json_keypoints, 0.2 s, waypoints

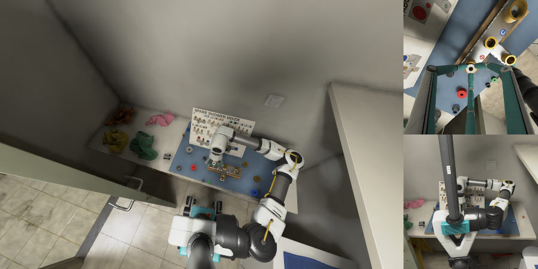R 399 -30 943, 0 1 -100, -100 2 0, 21, tips 0 -17 199, 15 8 199, -13 8 199. Base. Camera 94 4 1831, 50 8 -86, 15 -99 0
{"arm": {"points": [399.4, -30.5, 1063.5, 419.5, -30.1, 943.4, 378.9, -29.3, 943.5], "thumb": [0.0, -17.4, 198.5], "index": [15.1, 8.4, 199.0], "middle": [-13.3, 7.9, 198.8]}, "base": [0.0, 0.0, 0.000]}

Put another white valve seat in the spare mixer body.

{"arm": {"points": [399.4, -30.4, 1062.7, 420.5, -30.0, 942.7, 377.9, -29.2, 942.8], "thumb": [0.0, -18.3, 198.6], "index": [16.2, 9.4, 199.0], "middle": [-14.3, 8.9, 198.8]}}
